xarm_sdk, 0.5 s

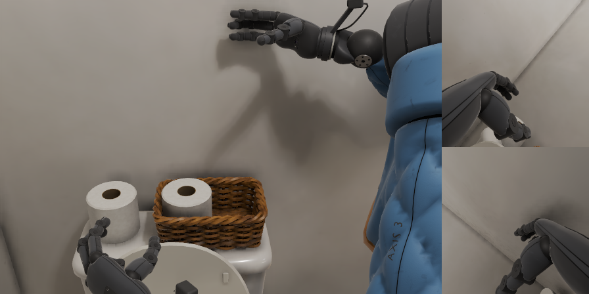R 456 41 1176, 42 91 3, 90 -42 9, 96, tips 17 -13 122, 29 106 124, 6 107 125, -18 107 121. L 409 391 920, 63 -78 -3, -75 -60 -28, 66, tips 17 -4 124, 27 -86 125, 6 -88 125, -13 -40 67. Camera -73 697 1385, 59 -65 -48, -74 -67 0
right.set_servo_cartesian([455.6, 40.8, 1176.4, 74.6, -84.4, 170.5])
right.set_gripper_position(850)
right.move_thumb(16.8, -12.7, 121.9)
right.move_index(29.1, 105.9, 123.5)
right.move_middle(5.6, 107.0, 124.6)
right.move_ring(-18.0, 106.8, 121.1)
left.set_servo_cartesian([409.3, 391.3, 920.3, -96.3, -73.5, -134.8])
left.set_gripper_position(584)
left.move_thumb(17.0, -4.4, 123.9)
left.move_index(27.1, -86.2, 124.8)
left.move_middle(5.6, -87.6, 124.6)
left.move_ring(-13.1, -40.1, 66.8)

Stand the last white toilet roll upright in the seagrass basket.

right.set_servo_cartesian([455.5, 40.9, 1176.4, 74.1, -84.3, 170.9])
left.set_servo_cartesian([466.2, 365.5, 909.7, -154.4, -74.2, -63.8])
left.set_gripper_position(411)
left.move_thumb(17.0, -15.3, 123.2)
left.move_index(27.1, -81.3, 124.4)
left.move_middle(5.6, -81.7, 124.1)
left.move_ring(-13.0, -40.2, 65.2)
